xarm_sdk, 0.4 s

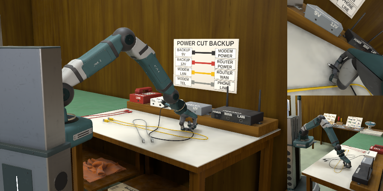R 636 -314 -5, 12 6 -99, 77 -63 5, 0, tips 17 35 105, 19 56 107, 7 44 65. Base. Camera -864 -817 453, 88 44 -17, 45 -89 -1
arm.set_servo_cartesian([636.2, -314.4, -5.2, 177.1, -7.2, 51.0])
arm.set_gripper_position(0)
arm.move_thumb(17.1, 35.4, 105.0)
arm.move_index(19.0, 55.9, 107.4)
arm.move_middle(6.7, 43.7, 65.0)
base.move(0.0, 0.0, 0.0)

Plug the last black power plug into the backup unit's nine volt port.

arm.set_servo_cartesian([637.7, -312.7, -4.0, 177.3, -22.8, 33.8])
arm.move_thumb(18.1, 39.1, 104.2)
arm.move_index(19.7, 51.8, 105.9)
arm.move_middle(6.7, 44.9, 62.7)
base.move(0.2, 0.0, 0.0)
